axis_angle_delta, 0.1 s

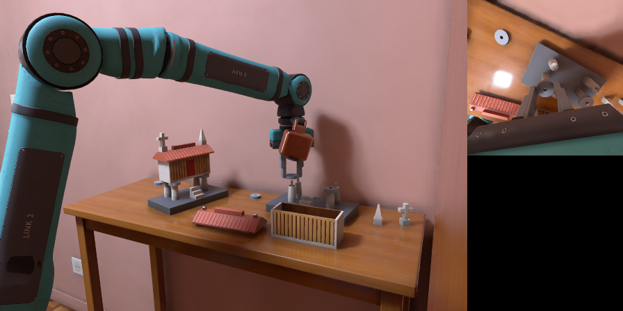R 675 354 104, 0 0 -100, 100 0 0, 33. Camera 448 -567 349, 7 98 -20, 100 -8 -4

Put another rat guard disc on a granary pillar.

position: 0.0 0.0 -0.3; gripper: 2.8
